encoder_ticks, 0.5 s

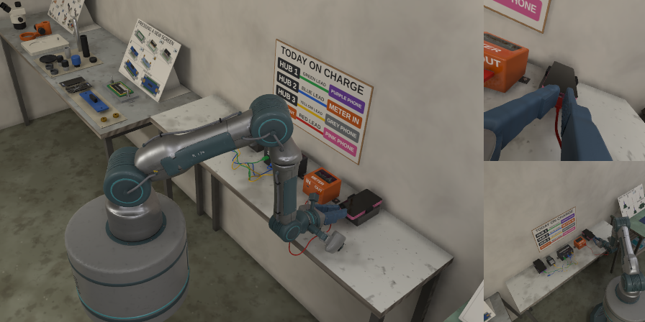R joints 18 60 116 150 72 -5, 681 -87 907, 94 19 -27, 23 -97 11, 10. Torso joints 255. Base. Camera -99 -1096 2024, 31 74 -59, 93 -38 1
2252,2736,3368,3755,2862,1995,10,255,0,0,2048

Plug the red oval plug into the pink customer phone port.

2247,2739,3356,3760,2854,1995,6,255,0,0,2048
